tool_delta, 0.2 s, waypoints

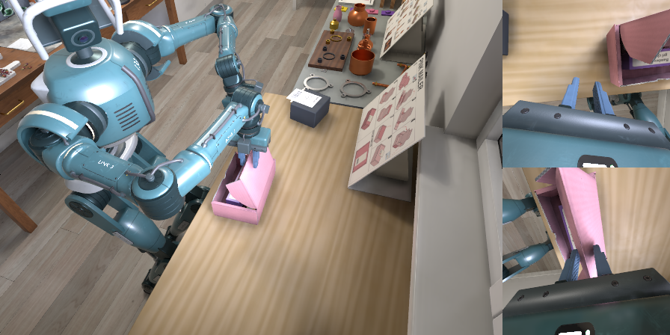R -42 689 648, -3 100 1, 96 3 -29, 27. L -47 735 867, 26 95 -17, -62 2 -79, 27. Base. Camera 862, -4 74 67, 100 5 0

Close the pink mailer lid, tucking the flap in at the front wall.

R499483513482500499498 L497469498502502518517
